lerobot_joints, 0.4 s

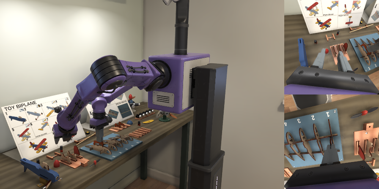R joints 81 -22 67 56 70 82 -124, 416 185 80, 0 0 -100, 1 100 0, 2. L joints 38 107 104 121 116 11 -43, 430 418 157, 64 -30 -71, -43 -91 0, 40. Torso joints 827. Base. Camera -497 1136 628, 55 -81 -22, -83 -56 1
{"right_j1.pos": 80.6, "right_j2.pos": -21.5, "right_j3.pos": 66.7, "right_j4.pos": 55.8, "right_j5.pos": 70.3, "right_j6.pos": 81.5, "right_j7.pos": -124.5, "right_grip.pos": 2, "left_j1.pos": 38.5, "left_j2.pos": 107.4, "left_j3.pos": 104.0, "left_j4.pos": 120.7, "left_j5.pos": 115.8, "left_j6.pos": 10.8, "left_j7.pos": -42.9, "left_grip.pos": 43, "t1.pos": 826.9, "forward.pos": 0.0, "left.pos": 0.0, "turn_left.pos": 0.0}

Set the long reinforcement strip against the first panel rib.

{"right_j1.pos": 77.8, "right_j2.pos": -23.0, "right_j3.pos": 65.5, "right_j4.pos": 52.3, "right_j5.pos": 70.0, "right_j6.pos": 80.1, "right_j7.pos": -125.2, "right_grip.pos": 0, "left_j1.pos": 38.4, "left_j2.pos": 107.3, "left_j3.pos": 104.1, "left_j4.pos": 120.6, "left_j5.pos": 115.7, "left_j6.pos": 10.8, "left_j7.pos": -42.9, "left_grip.pos": 43, "t1.pos": 826.9, "forward.pos": 0.0, "left.pos": 0.0, "turn_left.pos": 0.0}
